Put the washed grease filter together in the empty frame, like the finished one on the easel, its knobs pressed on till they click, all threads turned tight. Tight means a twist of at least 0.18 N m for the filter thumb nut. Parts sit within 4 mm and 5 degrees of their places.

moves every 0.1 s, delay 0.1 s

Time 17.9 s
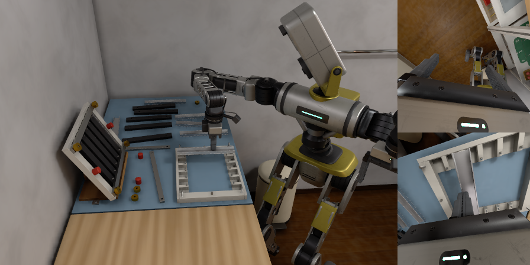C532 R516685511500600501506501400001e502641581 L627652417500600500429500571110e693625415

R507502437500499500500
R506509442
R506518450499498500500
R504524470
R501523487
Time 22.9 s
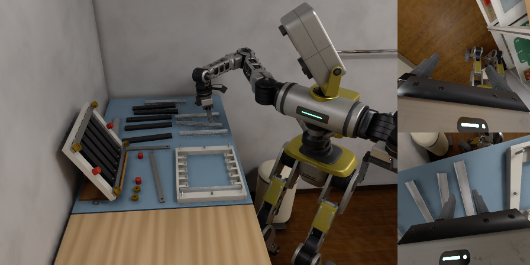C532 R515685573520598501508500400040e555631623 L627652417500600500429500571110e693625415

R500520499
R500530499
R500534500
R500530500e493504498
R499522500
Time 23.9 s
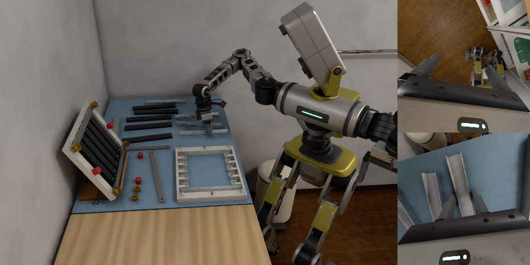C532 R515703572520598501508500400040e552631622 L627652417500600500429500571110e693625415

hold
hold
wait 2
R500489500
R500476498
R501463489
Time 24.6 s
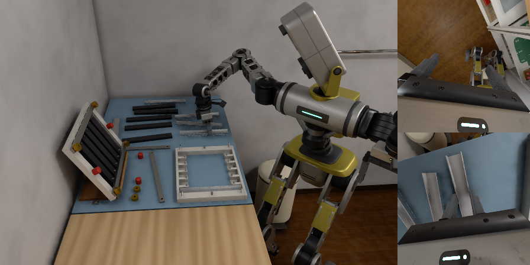C532 R515701572520598501508500400029e553631622 L627652417500600500429500571110e693625415

R502457476e485503496
R502468458
R503484443
R503495434
R503499433
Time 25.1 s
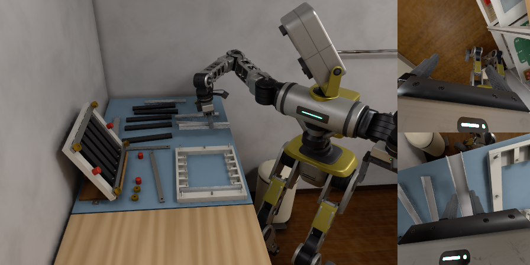C532 R515685556520598502508500400029e540632618 L627652417500600500429500571110e693625415

R504500433
R504500433
R504500433
R503501433
R503500433e467513430
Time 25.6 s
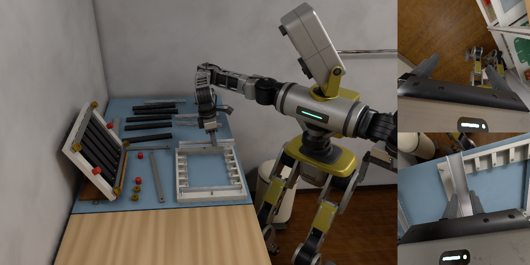C532 R517685521520598502508500400029e507640591 L627652417500600500429500571110e693625415

R503501434e476508432
R503509439e485507438
R502518447
R501524467
R499524486
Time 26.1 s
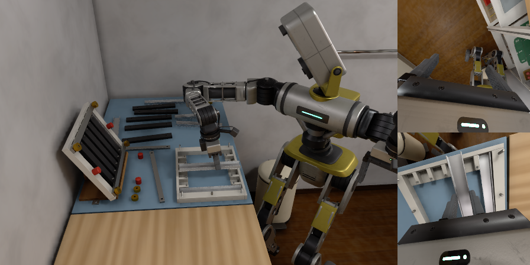C532 R519688488520598502508501400029e495646557 L627652417500600500429500571110e693625415

R498516497
R499506500
hold
hold
hold
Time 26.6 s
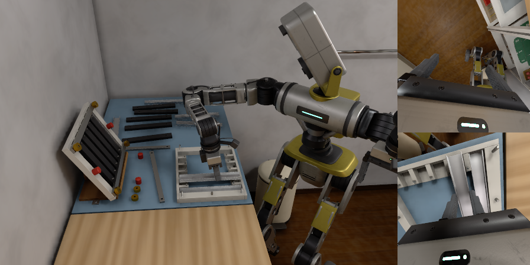C532 R519695484520598501508500400029e495649554 L627652417500600500429500571110e693625415

R499502500
R499504500
R500505500
R500505500
R500506500
R500506500
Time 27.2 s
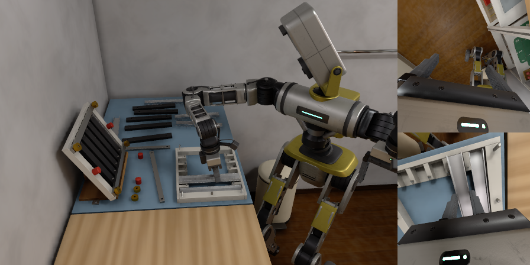C532 R519697484520598501508500400029e496649554 L627652417500600500429500571110e693625415

R500505500
R500505500
R500505500
R500505500
R500505500
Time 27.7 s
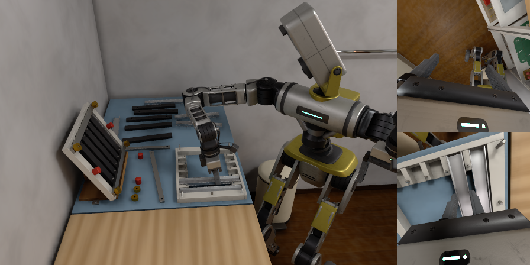C532 R519700484520598501508500400029e496650554 L627652417500600500429500571110e693625415

R500505500
R500503500
hold
hold
R500501500500500500510
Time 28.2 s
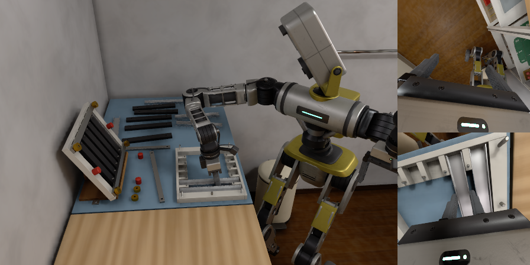C532 R519702484520598501508500400029e496651554 L627652417500600500429500571110e693625415

R500501500500500500506
hold
hold
R500494500
R500484500
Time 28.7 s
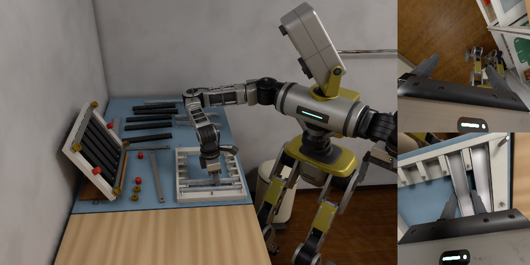C532 R519702484520598501508500400035e496651554 L627652417500600500429500571110e693625415

R499472507
R498461519500501500500
R497463535500502500505
R495478550500503500500
R494493560501503500500
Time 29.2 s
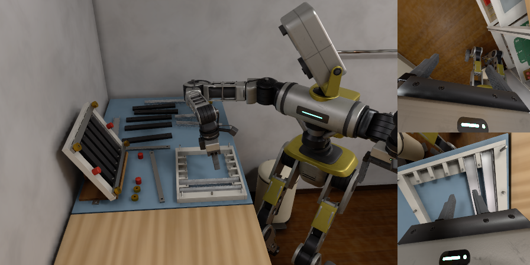C532 R518686495519598501506499400040e496645562 L627652417500600500429500571110e693625415

R494499564501503500500
R494500565500503500500
R494500565500503500500
R494500564501503499500
R494500564501503499500e554486551
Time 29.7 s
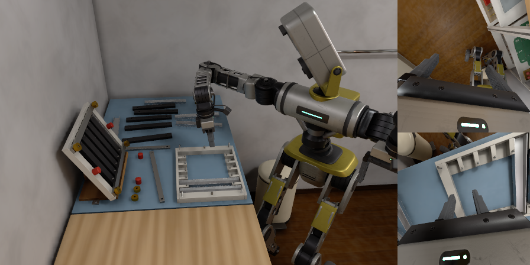C532 R515685529519598499500499400040e512638597 L627652417500600500429500571110e693625415

R493500564501503500500
R493500564500503500500
R493500564501503500500
R494500564501503500500
R494500563501503500500e548496514
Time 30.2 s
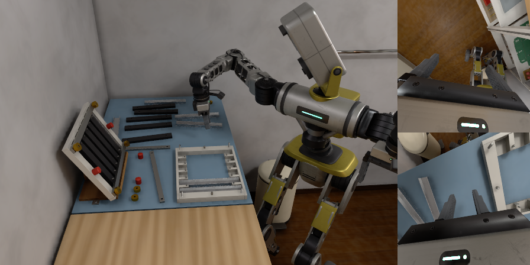C532 R511685562520598498494500400040e542631619 L627652417500600500429500571110e693625415

R494500561500503500500e541499509
R494500552501503500500e530502506
R496500539501502500500e517500502
R497500523
R499500509
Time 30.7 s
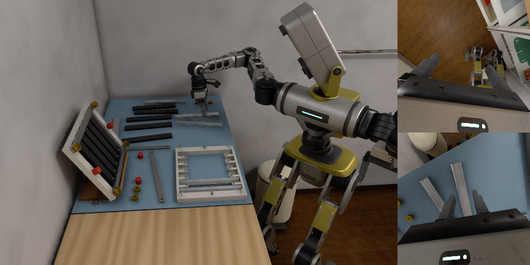C532 R509685589520598497490499401040e562630624 L627652417500600500429500571110e693625415

hold
hold
hold
R499509500
R499520500
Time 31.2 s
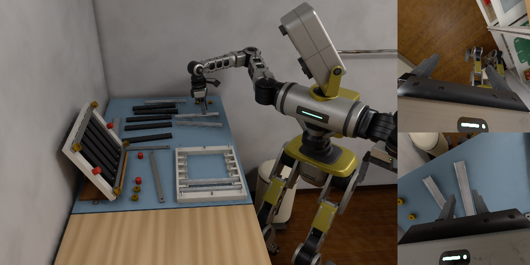C532 R509685590520598498490500401040e563630624 L627652417500600500429500571110e693625415

R499530499
R500534499
R500531500e495509500
R500523500
R500512500
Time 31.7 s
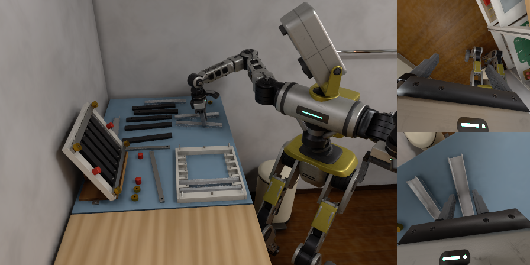C532 R509701590520598498490500401040e561632624 L627652417500600500429500571110e693625415

hold
hold
R500499500500500500460
hold
hold
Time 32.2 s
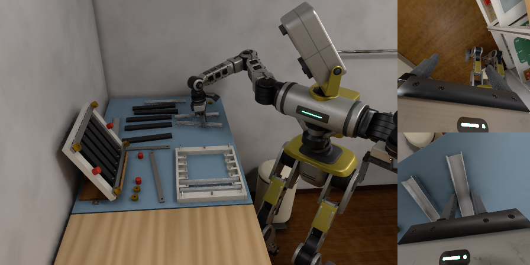C532 R509703590520598498490500401029e560633624 L627652417500600500429500571110e693625415

hold
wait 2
R500490500
R500478499
R501465491
R502458480500499500500e496495499
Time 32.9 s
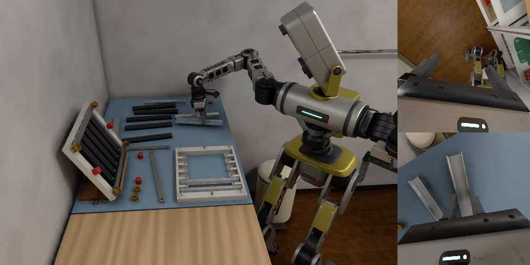C532 R509696590519598498490500401029e561632624 L627652417500600500429500571110e693625415

R504467463500498500500
R505482447500497500500
R506493439500497500500
R506499437500497500500
R507501437499497499500
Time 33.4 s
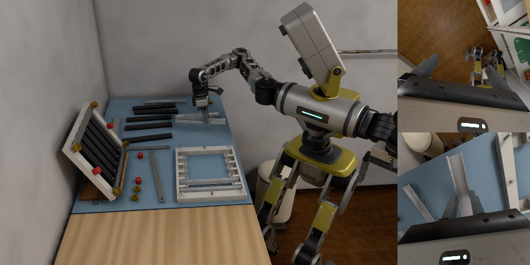C532 R511684565519598500494501400029e550630621 L627652417500600500429500571110e693625415

R507500437499496499500
R507500437499496500500
R506500437499497500500
R506500438499497500500
R506500438500497500500
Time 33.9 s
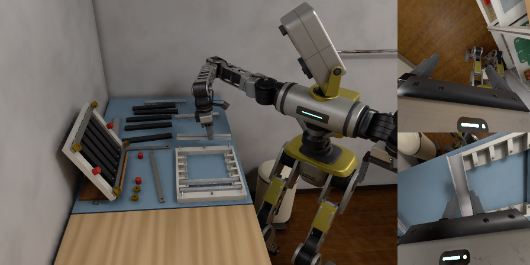C532 R514685532520598500501500400029e519635605 L627652417500600500429500571110e693625415

R506500437500496501500
R506502438499496500500e466514435
R506510443499497500500e476509443
R505519453499498500500e486511450
R503523470e493511472
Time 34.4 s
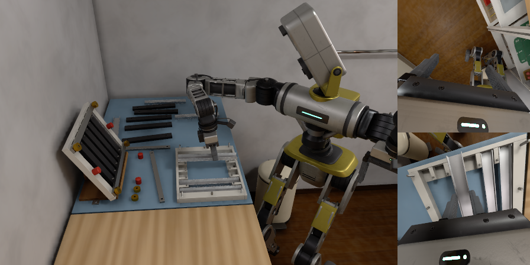C532 R518688500520598502507501400029e499643573 L627652417500600500429500571110e693625415

R501523488499499500500e499509490
R500514498e501506499
R500505500e500499501
Re500500499
hold
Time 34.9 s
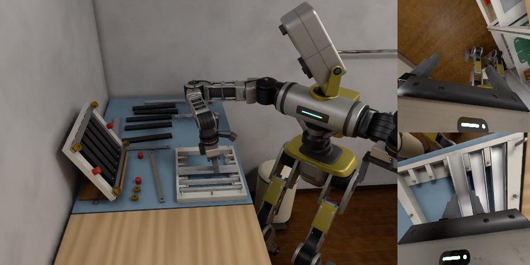C532 R518695495520598501508500400029e497647565 L627652417500600500429500571110e693625415

hold
hold
R499502501
R499504501
R500506501
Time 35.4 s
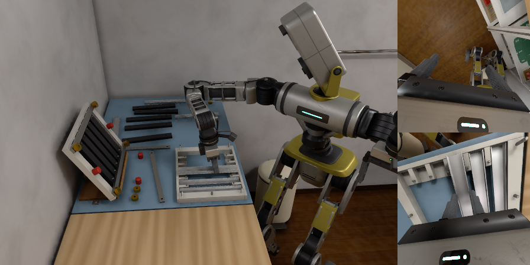C532 R518695495520598501508500400029e497648565 L627652417500600500429500571110e693625415

R500506500
R500505500
R500505500
R500505500
R500505500
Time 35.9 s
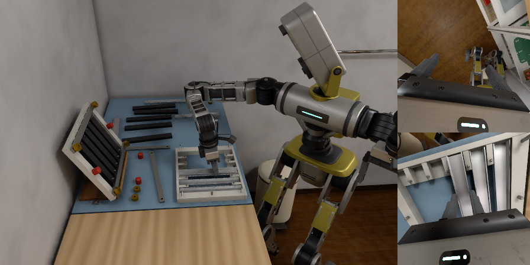C532 R518698495520598501508500400029e497648566 L627652417500600500429500571110e693625415

R500506500
R500506500
R500505500
R500504500
R500503500
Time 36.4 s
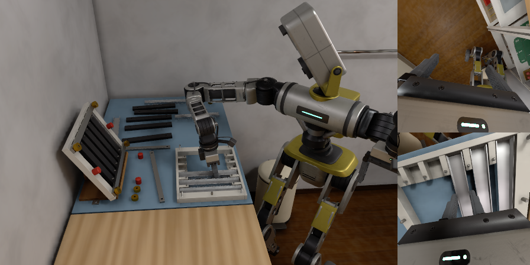C532 R518701495520598501508500400029e497649566 L627652417500600500429500571110e693625415

hold
hold
R500501500500500500510
R500501500500500500506
hold
hold
